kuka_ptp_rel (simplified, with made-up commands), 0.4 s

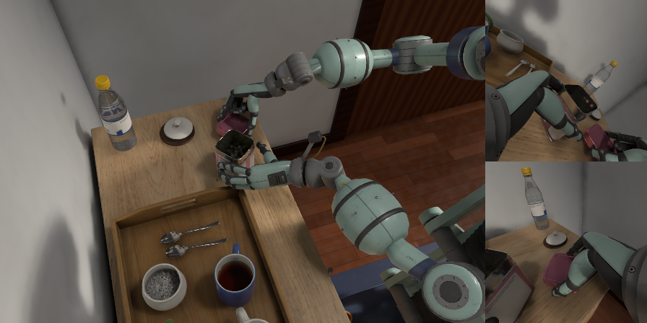R joints -14 49 17 107 -145 50 -107, 511 -507 41, 49 37 -79, 61 -79 0, 54, tips 15 0 125, 15 93 127, 6 45 63, -10 43 56. L joints 51 -21 -85 60 -21 -48 153, 535 -369 81, 29 -88 -38, -95 -31 -1, 96, tips 16 9 124, 21 -102 125, 4 -104 125, -12 -101 122. Torso joints 386. Camera 707 200 877, -17 -56 -81, -95 31 -1

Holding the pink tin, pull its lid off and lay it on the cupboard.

R: PTP_REL {A1 0.11, A2 -1.27, A3 -1.95, A4 -2.59, A5 -1.34, A6 -3.19, A7 -0.55}
R: GRIP(39.5)
R: SET_index({index_x -0.4, index_y 1.9, index_z -0.4})
L: GRIP(95.5)
L: SET_thumb({thumb_x -0.2, thumb_y 1.2, thumb_z -0.2})
L: SET_ring({ring_x 0.0, ring_y -1.8, ring_z 0.0})
